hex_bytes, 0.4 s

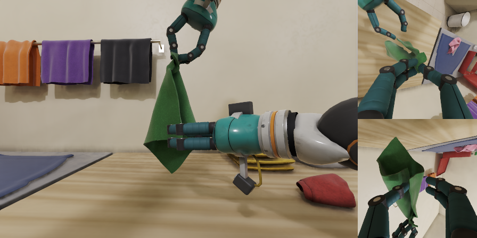R 9 30 306, -72 7 69, -69 1 -72, 34, tips 0 -26 146, 12 25 146, -12 25 146. L -1 -152 369, -46 89 -4, -88 -46 -16, 0, tips 0 9 145, 12 -7 145, -12 -7 145. Base. Head 6 0. Camera 956, 0 0 100, 100 0 0

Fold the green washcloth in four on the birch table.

800800800800800800BB0800800800800800800800800800800800800800800800FFF800800800800800800800800800800800800800800
